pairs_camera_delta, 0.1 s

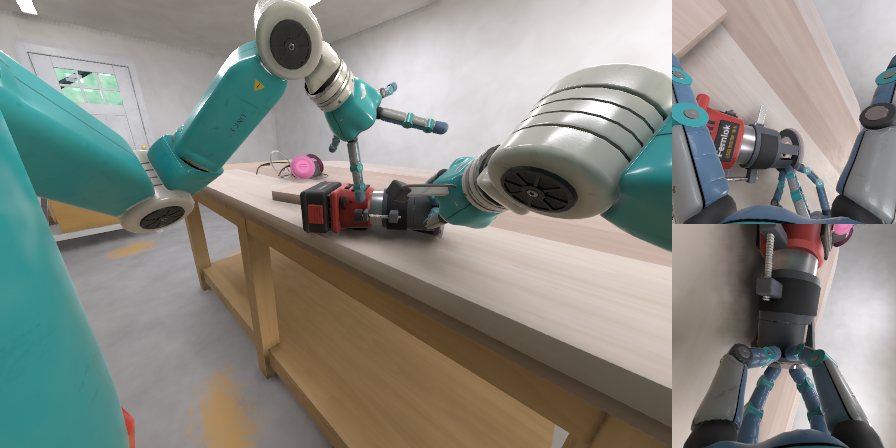R 164 -29 362, 7 9 99, 69 -72 1, 18, tips 0 -14 121, 11 0 124, 0 17 122, -14 0 123. L 81 -132 405, 63 34 70, 29 -94 19, 126, tips 0 105 99, 104 0 100, 0 -104 100, -104 0 100. Camera 1109, 0 -94 -35

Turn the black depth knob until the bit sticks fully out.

R: position x=+0 y=+2 z=+1 rotation rx=-0.3 ry=-0.5 rz=-0.2 grip=-15 thumb thumb_x=+0 thumb_y=+22 thumb_z=-15 index index_x=-39 index_y=+1 index_z=-37 middle middle_x=+1 middle_y=-35 middle_z=-28 ring ring_x=+36 ring_y=+1 ring_z=-32 | L: position x=-5 y=+13 z=-3 rotation rx=-0.2 ry=+0.0 rz=+0.1 thumb thumb_x=+0 thumb_y=+0 thumb_z=+0 index index_x=+1 index_y=+0 index_z=-2 middle middle_x=+0 middle_y=-2 middle_z=-2 ring ring_x=-1 ring_y=+0 ring_z=-2
